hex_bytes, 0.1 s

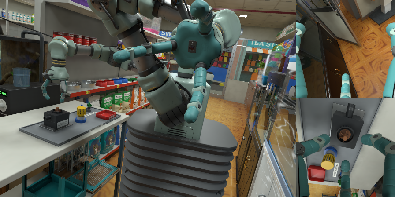R -398 275 921, 0 100 0, -76 0 64, 63, tips 0 -39 147, 34 20 146, -34 19 147. L 28 14 279, -51 34 -79, -84 0 54, 142, tips 0 82 147, 71 -41 147, -71 -41 147. Base. Camera 433, 3 23 97, 99 -14 0

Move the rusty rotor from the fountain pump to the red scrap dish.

800801828800800800A4C8008737FF7A77CF8018617CF8068007FE804800800800000800800800800800800800800800800800800
